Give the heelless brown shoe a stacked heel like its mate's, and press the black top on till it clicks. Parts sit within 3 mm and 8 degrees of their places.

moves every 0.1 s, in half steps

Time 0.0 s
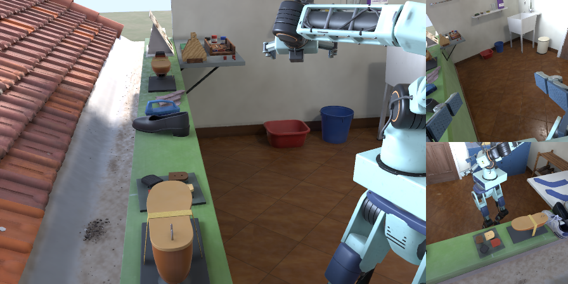C523 R560565540526542587597494475138e605536418

R500500500500500500460
R487514503500494503460
R468534509500484503460
R449550515498474504460
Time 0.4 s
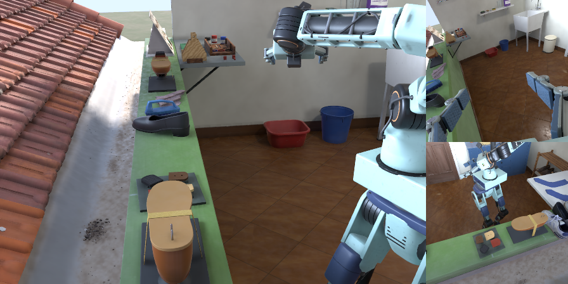C523 R555570542518542589598495482108e605536418

R434558515498466507460
R426558516497462508500
R424556513495460507500
R424552510495460504500
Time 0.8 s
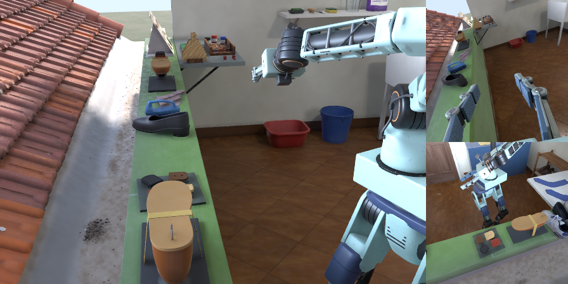C523 R539582545491544589600500510075e605533420

R426548506495460504500
R426546503494460505500
R428546501493460504500
R428546499494458502500
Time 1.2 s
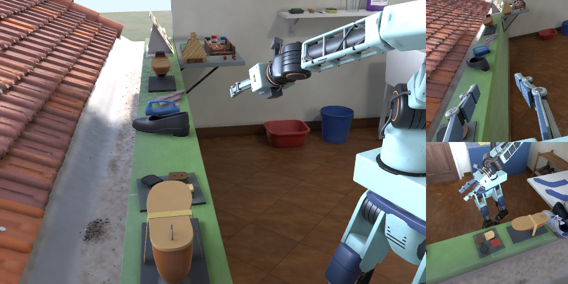C523 R524592546466547581593503537075e601528425

R432544495494458502500
R434542491493460501500
R439542487493460501500
R440542485493460501500e459466559
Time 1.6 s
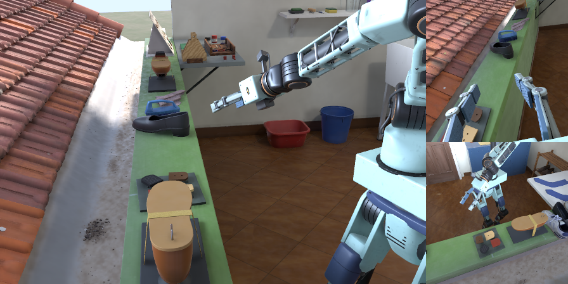C523 R510602543443550566578505563075e593523433

R443542483492460499500e457464566
R448540482492460499500e455468570
R451540476492460499500e453474572
R454538474493460498500e452478573
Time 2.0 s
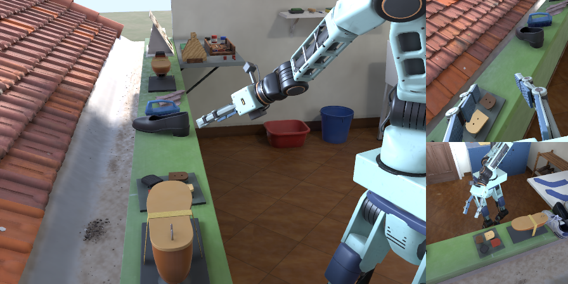C523 R499610539428553545557509582075e583518447

R458538473493460498500e452484573
R462540472492460497500e451494569
R464540470492460497500
R467538468493462495500
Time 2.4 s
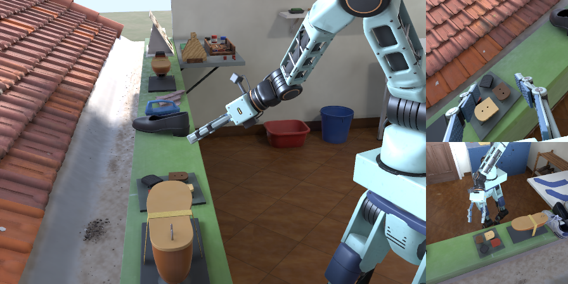C523 R490619533420557519531512594075e572517460

R471540467493462495500
R476540465492462494500
R479542466493460492500
R477544464493460492500
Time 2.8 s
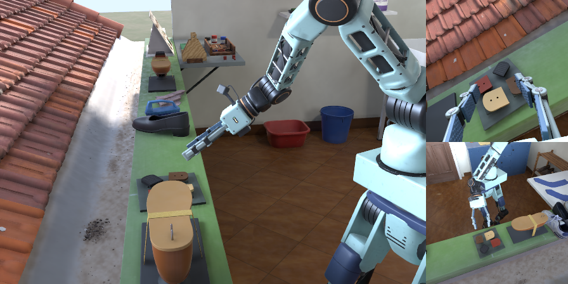C523 R485628525421561493504516599075e561522469

R479548463493462492500
R485544470492470494500
R492536478492478497500
R495524488495488497500
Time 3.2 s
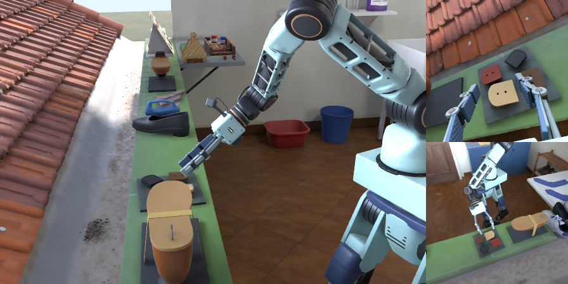C523 R482637519427563474484522596075e551530476

hold
hold
hold
hold
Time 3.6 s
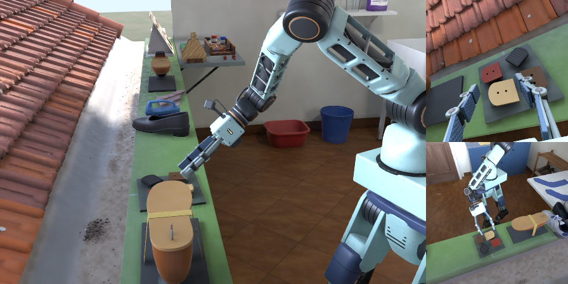C523 R482637519427563473484522596075e550531477

R496510498500500503497
R493522495500502506500
R490530495500504506500
R493530495500504506500
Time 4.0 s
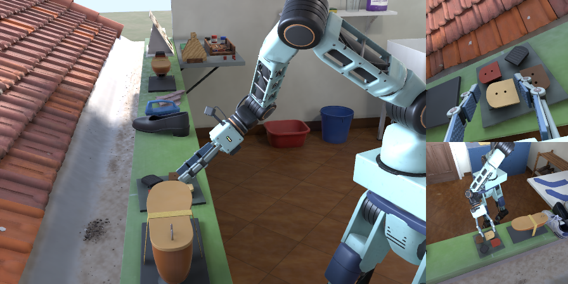C523 R480642518425561474485522596072e547535477

R497526497
R500522497
R500518497
R500512497
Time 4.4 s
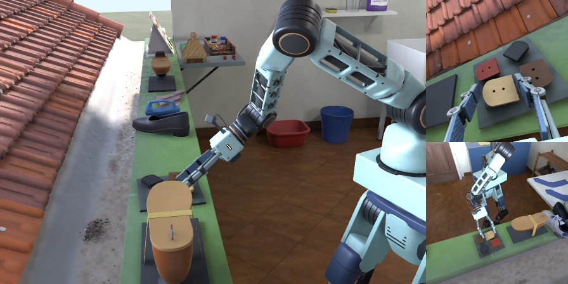C523 R480647517424560475485522596072e545539477

hold
R502502499
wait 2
R500502500
R500502500500500500460
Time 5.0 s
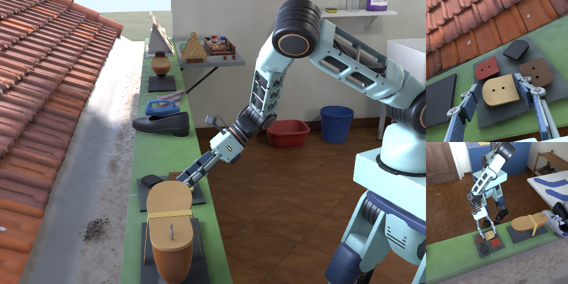C523 R480647517424560475485522596072e544539477

R500502500500500500460
R500500500500500500460
R500500500500500500490
R500500500500500500490
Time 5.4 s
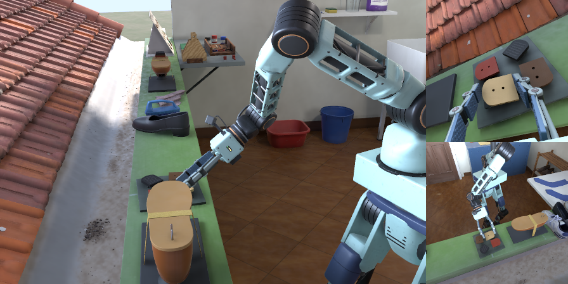C523 R480647517424560475485522596067e544539477

R500500500500500500490
R500498500
R499484498
R498462494
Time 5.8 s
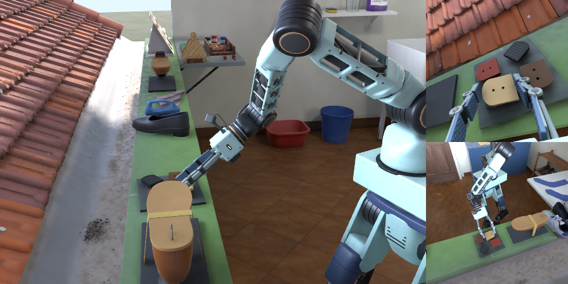C523 R480645517424560475485522596067e545538477

R496432480503500500500
R492410462504500502500e566428460
R487404445505500503500e580426452
R484410432505500503500
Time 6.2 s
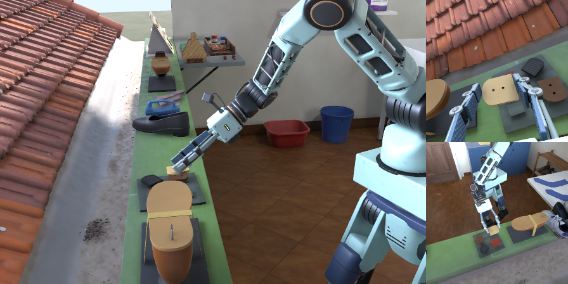C523 R478626507423560477485518597067e558524470

R483424425505500503500
R485434418505500503500
R487444408504500502500
R491452400504500502500
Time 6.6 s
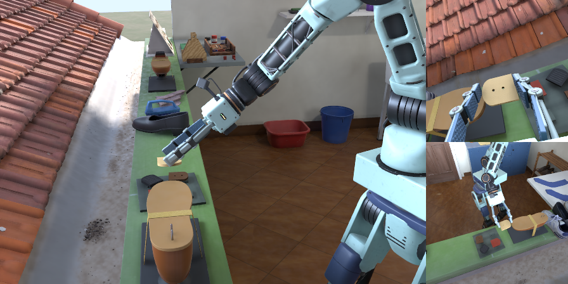C523 R475612489422559479485514598067e578512463

R492460396505500503500
R497468395505500503500e563484469
R501476391504500502500
R506484390504502502500
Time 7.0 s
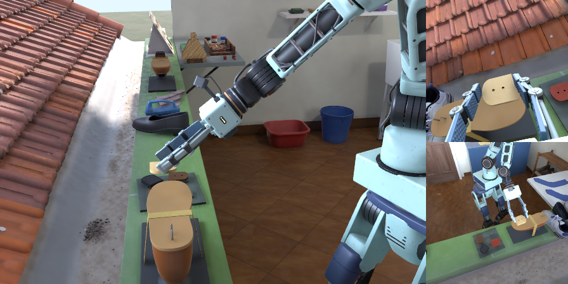C523 R475606465421559482485510598067e592508457

R510492392504502502500
R514496390506500500500
R518502389507500499500
R524508393507500499500
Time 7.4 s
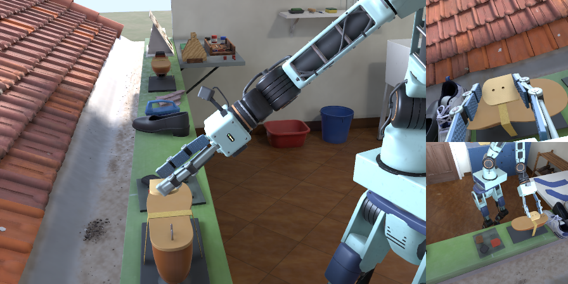C523 R478606444421560486486506599067e602510448

R525516397508500501500
R526522401508500501500
R523526428508500501500
R514522461506498500500
